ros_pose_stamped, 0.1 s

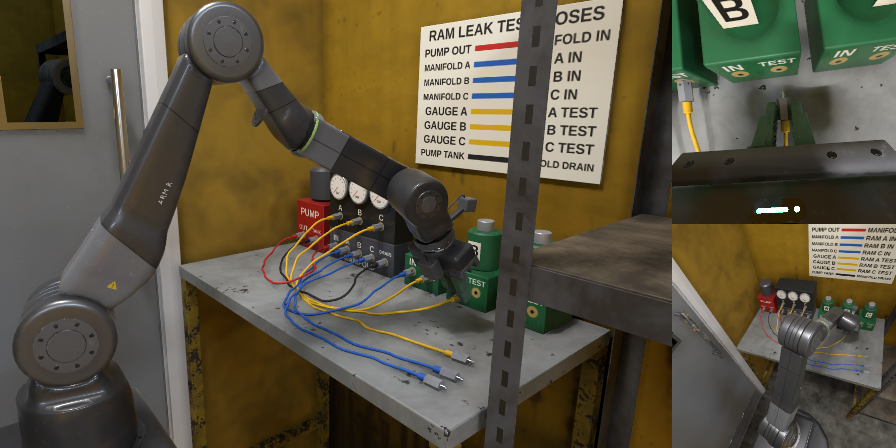R 667 -172 47, 53 -1 -85, -1 -100 0, 15. Base. Camera -31 -711 376, 59 77 -23, 79 -61 0
pose: {position: {x: 0.6674, y: -0.1720, z: 0.0475}, orientation: {x: 0.962, y: -0.007, z: 0.274, w: 0.001}}
gripper: {position: 0.0146}
base: {forward: 0.0000, left: 0.0000, turn_left: 0.000}

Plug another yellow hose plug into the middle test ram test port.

pose: {position: {x: 0.6740, y: -0.1728, z: 0.0445}, orientation: {x: 0.962, y: 0.009, z: 0.274, w: -0.005}}
gripper: {position: 0.0000}
base: {forward: 0.0001, left: 0.0000, turn_left: 0.000}
